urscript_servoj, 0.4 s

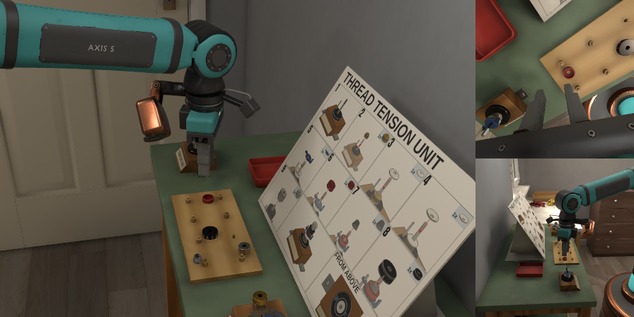R joints -38 2 102 1 76 -139, 541 373 72, -1 1 -100, -6 -100 -1, 29. Camera 663 -533 616, -6 86 -50, 100 8 2
servoj([-0.6578, 0.0279, 1.7805, 0.0094, 1.3292, -2.4240])
rq_move(187)

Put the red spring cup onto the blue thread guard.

servoj([-0.6141, 0.0191, 1.8437, 0.0009, 1.2797, -2.3139])
